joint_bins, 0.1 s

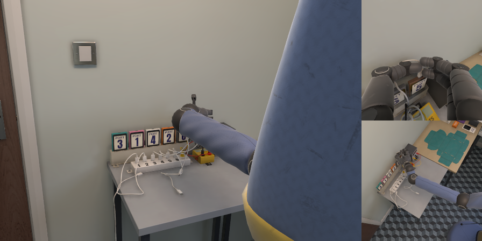R joints 27 3 15 67 43 -18 80, 959 -673 177, 53 -79 -32, -81 -58 7, 0, tips 0 -10 158, 15 4 159, -15 11 161. Torso joints 936. Base. Camera 48 349 602, 67 -67 -31, -70 -72 4

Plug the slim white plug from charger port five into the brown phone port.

127 128 130 131 122 121 129 0 128 128 128 128 128 128 128 128 128 128 128 128 128
